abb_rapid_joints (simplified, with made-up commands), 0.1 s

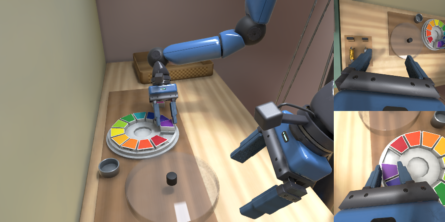R joints 25 3 78 38 -89 76, 443 -234 57, 15 60 -78, 97 -25 0, 45. L joints 11 -2 114 26 -91 148, 494 197 213, 40 -37 -84, -47 -87 16, 94. Torso joints 816. Base. Camera 726 410 528, -35 -78 -52, -91 42 -3
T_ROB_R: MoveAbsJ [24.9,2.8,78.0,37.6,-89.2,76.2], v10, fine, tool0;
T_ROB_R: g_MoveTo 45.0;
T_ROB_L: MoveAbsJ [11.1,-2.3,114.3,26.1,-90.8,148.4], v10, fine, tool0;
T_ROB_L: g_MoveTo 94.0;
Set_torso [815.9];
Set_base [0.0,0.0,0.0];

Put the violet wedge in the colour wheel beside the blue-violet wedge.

T_ROB_R: MoveAbsJ [24.9,2.9,76.7,37.6,-88.2,75.5], v60, fine, tool0;
T_ROB_R: g_MoveTo 40.1;
Set_base [-0.1,0.0,0.0];
